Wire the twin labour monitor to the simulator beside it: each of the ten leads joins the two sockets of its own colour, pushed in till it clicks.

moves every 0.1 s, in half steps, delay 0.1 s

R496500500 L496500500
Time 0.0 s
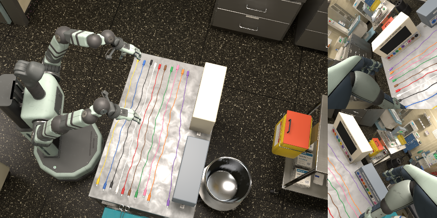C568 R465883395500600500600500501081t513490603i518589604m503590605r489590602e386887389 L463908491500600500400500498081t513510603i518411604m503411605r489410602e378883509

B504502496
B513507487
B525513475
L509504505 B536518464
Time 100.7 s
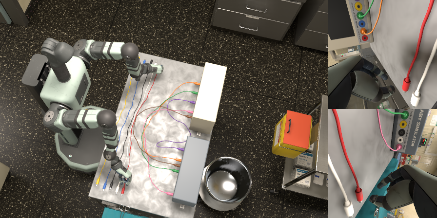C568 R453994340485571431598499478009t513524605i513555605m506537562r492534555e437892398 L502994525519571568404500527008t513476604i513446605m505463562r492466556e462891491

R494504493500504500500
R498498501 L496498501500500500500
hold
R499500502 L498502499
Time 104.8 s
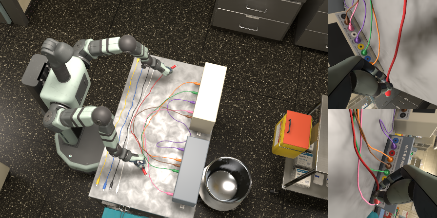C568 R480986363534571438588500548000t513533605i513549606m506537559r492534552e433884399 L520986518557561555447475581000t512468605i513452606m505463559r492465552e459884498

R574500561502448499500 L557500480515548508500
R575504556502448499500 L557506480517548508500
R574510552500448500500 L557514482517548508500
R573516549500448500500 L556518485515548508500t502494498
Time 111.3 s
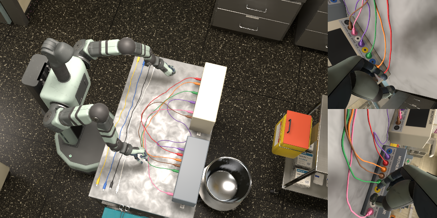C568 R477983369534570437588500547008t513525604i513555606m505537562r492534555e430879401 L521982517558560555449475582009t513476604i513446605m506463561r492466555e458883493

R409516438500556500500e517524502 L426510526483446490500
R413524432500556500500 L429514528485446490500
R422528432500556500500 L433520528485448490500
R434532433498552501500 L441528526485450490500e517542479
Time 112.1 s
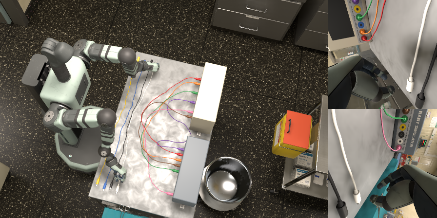C568 R446993343485571431598500479008t513525604i513554606m505537562r492534555e438893399 L495992527520570569405498531009t513475604i513446605m506463562r492466555e459892482

L497506503498496499500
hold
R499498502
L498500501
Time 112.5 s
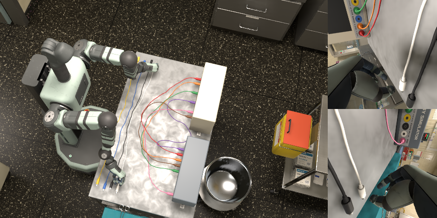C568 R445995341482571432597500475008t513525604i513554606m505537562r492534555e438895397 L494995528518571568403500525009t513475604i513446605m506463562r492466555e460896482

hold
R499508502500498500500 L498508501
R495522505500494500500 L497520503
R495532505500492500500 L497532503
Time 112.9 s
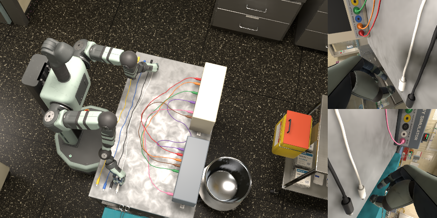C568 R445995341482571431597500475008t513525604i513554606m505537562r492534555e439896397 L494995528518571568403500525009t513475604i513446605m506463562r492466555e461896481

R497536503500492500500 L497536503
R497532503 L499532502
R497522503 L498522501
R497512503 L496512501
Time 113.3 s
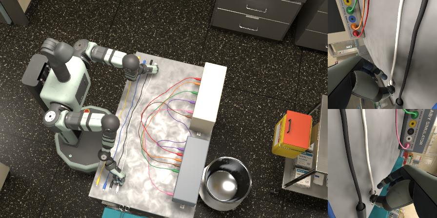C568 R444999342486571431598500480008t513525604i513554606m505537562r492534555e441904397 L494999529518571568403500525009t513475604i513446605m506463562r492466555e463904481

R498506501
L498500501
R498500501 Lt500497500i500502500
Rt500503500i500495500 Lm500500498r500500498
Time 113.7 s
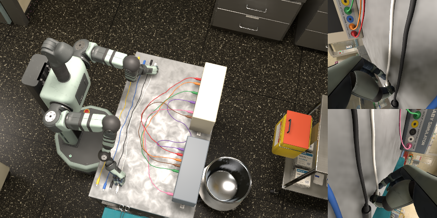C568 R444999342486571431598500480008t512524604i513554606m505537562r492534555e441906396 L494999529518571568403500525009t512475604i513446605m506463562r492466555e463906481

Rt500505500i500494500 Li501503499
Ri501493500 Lt501497499i501503499m500500497r500500497
Rt500505500i501492499
Rt500504500i501492499 Li500502500
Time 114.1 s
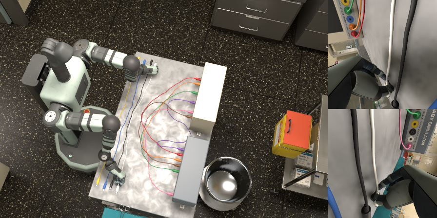C568 R445999342486571431598500480003t512528604i513551606m505537562r492534555e441906397 L494999529518571568403500525005t512473604i513448604m506463560r492466553e463906481

Rt500504500i501493499
Rt500501500i500496499
Rt501503499i501495498m500500499r500500499
Rt501505498i501494498m500500498r500500498 Lr500499499
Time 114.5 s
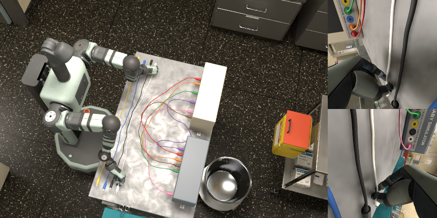C568 R445999342486571431598500480000t512530605i513547606m505537562r492534555e441906397 L494999529518571568403500525002t513471603i513448605m506463559r492466552e463906481

Rt501506498i501493498m500500497
Rr500500498
hold
Lm500500499
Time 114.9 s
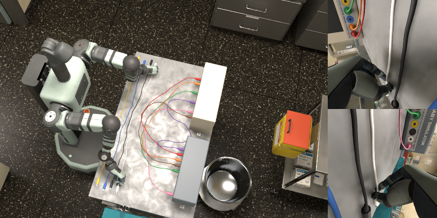C568 R444999342486571431598500480000t513531604i513546606m505537560r492534554e441906397 L494999529518571568403500526002t513471603i513448605m506463559r492465551e463906481

hold
L498498501
L498496501
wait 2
Lt500503501i500498501m500500505r500501504
Lt499499501i500502501
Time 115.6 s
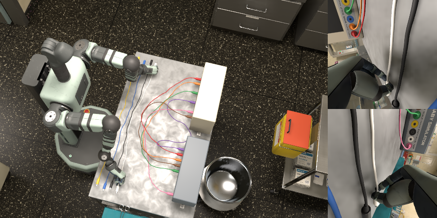C568 R444999342486571431598500480000t513531604i513546606m505537559r492534553e441906397 L494999529518571568403500525002t513471603i513449605m506463558r492465551e463906481

hold
Lt500497501i501505500
Lt500496500i501506500
Lt500495500i501506500
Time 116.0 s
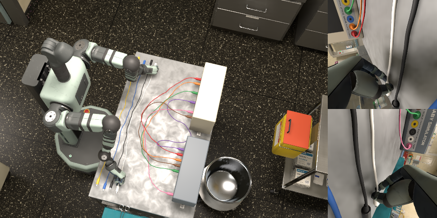C568 R444999342486571431598500480000t513531604i513546606m505537559r492534553e441906397 L494999529518571568403500525000t512470605i513451606m506463563r492466555e463906481

Lt500497499i500503499
Lt500496499i500504498m500500498r500500498
Li500504498m500500497
L498502501t501496498i500502498r500500498
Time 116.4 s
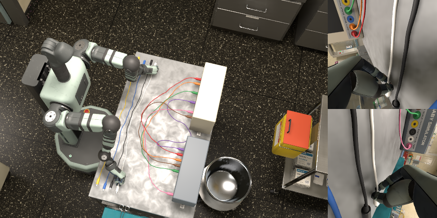C568 R444999342486571431598500480000t513531604i513546606m505537559r492534553e441906397 L494999529518571568403500525000t512470605i514454606m506463562r492466555e463905481

Lm500500497r500500498
hold
hold
R501484502498494501500 L501482496500504500500
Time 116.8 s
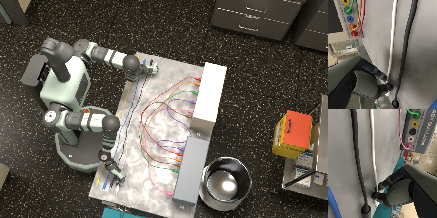C568 R444999342486571431598500480000t513531604i513546606m505537559r492534553e441906397 L494999529518571568403500525000t512470604i513453605m506463559r492466552e463906481

R507466502497488503500 L503464487500512500500
R519452501496476507500 L511450470500526500500
R529450500495464512500 L519448454500538500500
R544454501493456514500 L526452437500546500500
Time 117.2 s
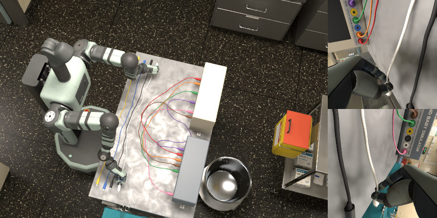C568 R448997342492568428600504493000t513531604i513546606m505537559r492534553e440899397 L496997524527571565407500538000t512469604i513453605m506463558r492466552e461899481

R556458501492452515500 L534460427500550500500
R565466501492450515500 L539470421498552501500
R567472503492448515500 L540476419498554501500
R569478502492448515500 L542480416500554500500
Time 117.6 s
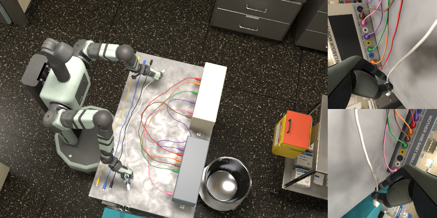C568 R460989341510564424596515525000t513531604i513546606m505537559r492534553e434887395 L505989508548571552427500568000t512470604i513453605m506463558r492466552e456885484

R571482502492448515500 L543484416500554500500
R570488500492448515500 L544490418498554501500
R572492497492448515500 L546494419498554501500
R570498498492450515500 L549500420498554501500
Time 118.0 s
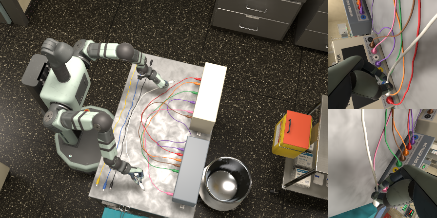C568 R476986341532561427578527557000t513531604i513546606m505537559r492534553e434886392 L515986490564571530458500591000t512470604i513453605m506463558r492466552e457884486

R569504496491452513500 L549506420500554500500
R569512496491452513500 L550512424500552500500
R568518492492452515500 L553516428498552501500
R562522493493454514500 L551522436498548499500
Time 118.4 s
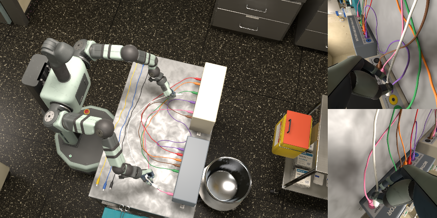C568 R492988340549561438550538578000t513531604i513546606m505537559r492534553e435893387 L526987473570571504495499600000t513470604i513453605m506463558r492466552e461892488

R554524492492458510500 L546528448498542499500
R540524493494470508500 L536526465500530500500
R528522497495480505500 L527522478500518500500
R521512501 L519512487499508498500
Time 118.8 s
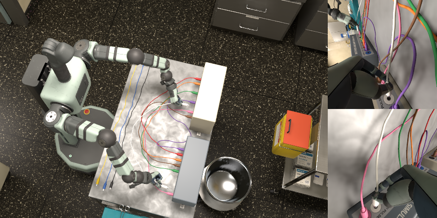C568 R503993339559563450525545586000t513531604i513546606m505537559r492534553e437906379 L535994462568571484523499597000t513469604i513453605m506463558r492466552e467907493

R515504500 L515506494
R508498500 L508500498
L502498499498500501500
R499498502
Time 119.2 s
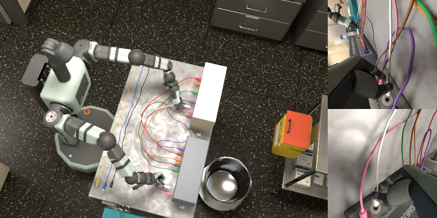C568 R507995339560563451522546586000t513531604i513546606m505537559r492534553e436910377 L538995460568571483525500597000t513469604i513453605m506463558r492466552e469912494

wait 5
R497498503
hold
hold
hold
R504496499 L501496502
R510494497 L505494503
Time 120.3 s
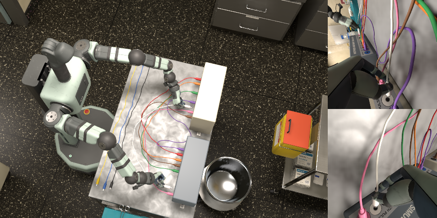C568 R507995339560563451523546586000t513531604i513546606m505537559r492534553e437910377 L538995460568571482525500597000t513469604i513453605m506463558r492466552e469913495

R510496497 L507494502
R508500500 L509494502
R506500500 L506494500
R506500500 L505498497
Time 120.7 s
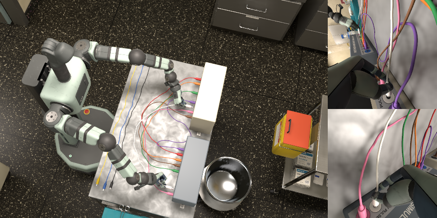C568 R509995338560563451522546586000t513531604i513546606m505537559r492534553e436912375 L540994460568571482525500597000t513469604i513453605m506463558r492466552e469913496

R510498499499496498500 L505500497
R513498494499494498500 L507500496
R509498495 L512500497499502496500
R506498498 L512500499
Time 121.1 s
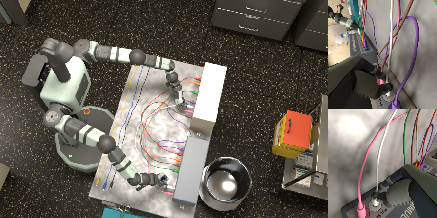C568 R511995337561563452521546586000t513530605i513546606m505537559r492534553e435915373 L542994460568571482525500597000t513469604i513453605m506463558r492466552e469915496

L509500504499500496500
hold
hold
hold
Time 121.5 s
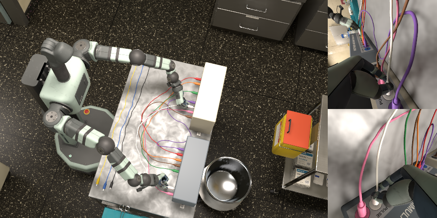C568 R512995337562563452520546587000t514530605i513546606m505537559r492534553e435916372 L543994459569570481526500597000t514470604i513453605m506463558r492466552e470917497

Lt498497499
R508496500t499507498i501491497m500500498r500501498 L504500499t499495499i501505499m500500499r500499499
R518496499t499508498 L505502497t499494498m500500498r500499498
R524496498m501500497 L509502495i501506498
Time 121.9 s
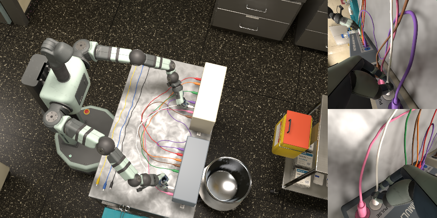C568 R512995337562563452520546587000t514530605i513546606m505537559r492534552e435917372 L543994459569569481526500597000t513470604i514453605m506463558r492466552e470918497

R524494496r500501498 L514500496t499494499m500500498
R522494498 L520498497t498495499r500500499
R526494497 L524500498
R528492497 L526502497
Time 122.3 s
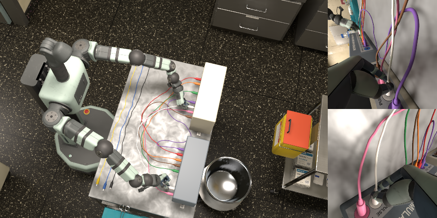C568 R514995337561564453520546587000t515530605i514546606m506537556r492535550e434922369 L544995459569570481526500597000t515470604i514454605m506463556r492465550e470920498

R528494495 L530500496
R529496494 L534500495t498493498
L534502495
R529496494 L532500497
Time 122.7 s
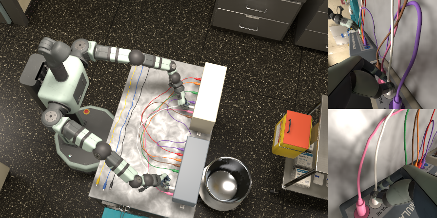C568 R514995337560564453519545587000t516530605i513546606m506537556r492536549e432926368 L545994458569570481527501596000t516470605i514454605m506463556r492465550e470924500

R529498494498500494500
hold
hold
R520500497 L518504497
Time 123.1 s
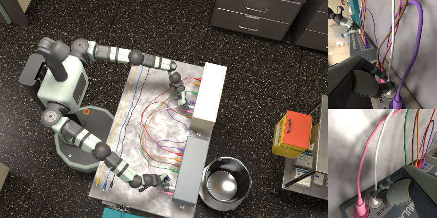C568 R514995337561564453520545587000t516530605i513546606m506537556r492536549e432927367 L546994458568570480527501596000t517470605i514453605m506463556r492465550e470926501

R508500498t497506498i501493498 L508504500t497495499i500504499
R504500499t499502499i500498499 L502504501t499498500i500501500
R498496501t501500500i500501500 L497500503t501500500i500499500
R485482504499502498500t501500500i500502500 L483486507t501501500i500499500
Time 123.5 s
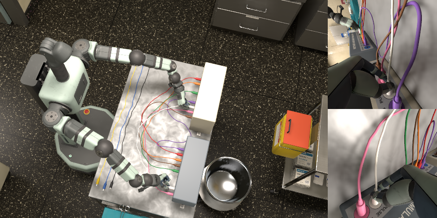C568 R514995337562563453520546587000t515529605i514545606m506537556r492536549e434921370 L545994458569570481526501597000t516470605i514453605m506463556r492465550e470921499

R467468509501506496500t501499500i500502500 L466472513500494500500t501502500i500499500
R448458514502518493500e518424559 L445458525500482500500i500499500e480414456
R432456518506532490500t499497500i499504500m500500501r500500501e515424571 L427454538500470500500t499504500i499495500m500500502r500501502e467404447
R423462521507544488500t498494500i499507500m500499503r500499503 L419460553500458500500t498504500i499495500m500500504r500501504
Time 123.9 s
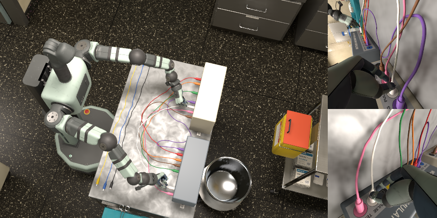C568 R509991338560562450527544586001t516529605i514548606m506537556r492536549e437908378 L540990461570570485520501598001t517471605i514452605m506463556r492465550e468908493

R415472521509550487500t497495500r500499504 L414474567501450502500t497503500r500501505
R412482520509552487500t497498500m500499503r500499504 L413484575501446504500t497502500i499497500m499500504
R412488518510554485500r500499503 L414490579501446502500m499501503e462440483
R410492518510554485500m499500502r500499502 L419496584501446502500m500500502r500500501e469452494
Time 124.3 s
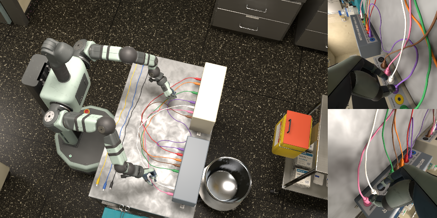C568 R491984341546560434558535573009t514524605i513554606m506536559r492534553e437893392 L523983475571570510485501599007t514475605i513447605m506463560r492466554e459889485

R408494519508554485500e485460535 L420500588501444502500m500500502e476454513
R407498517509552487500m500500502r500500501e478456512 L425504589501444502500e480466510
R407502515511554487500m500501502e482466509 L429506592501446502500
R410508512511554487500e488478508 L436510592502446501500
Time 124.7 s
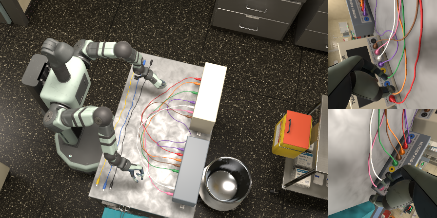C568 R472982345525561425585523547008t513524605i513555606m505536561r492534555e433884399 L507983494561570537447501585008t513475605i513446605m505464562r492466555e453880486

R416510510508552485500i500499499e500498516 L442514592502446501500
R415514506507552486500e512516515 L448518593501446502500e514548467
R417518506507550486500e523536508 L457522593500448500500e536554505
R423524506507550486500e531556500 L467528592502450499500e543562515
